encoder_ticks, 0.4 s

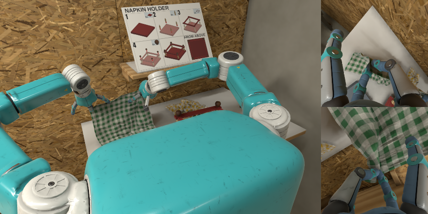R joints 99 46 -79 112 45 -82 76, 568 -92 206, 83 2 -55, 53 29 80, 0, tips 0 3 118, 75 0 122, 0 9 124, -76 0 122. L joints 94 56 -69 102 -105 76 69, 566 150 198, 54 -13 -83, 84 2 55, 0, tips 0 1 121, 76 0 122, 0 -6 123, -75 0 122. Torso joints 380. Base. Camera -248 178 603, 80 -35 -49, -42 -91 -4
3178,2571,1149,3320,2563,1120,2912,0,0,3,118,75,0,122,0,9,124,-76,0,122,3119,2680,1265,3214,852,2911,2837,0,0,1,121,76,0,122,0,-6,123,-75,0,122,380,0,0,2048

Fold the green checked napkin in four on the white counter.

3145,2545,1118,3254,2512,1174,2919,0,0,30,90,75,0,121,0,-35,66,-75,0,122,3088,2646,1241,3156,801,2870,2815,0,0,-30,86,75,0,122,0,37,64,-75,0,122,380,0,0,2048
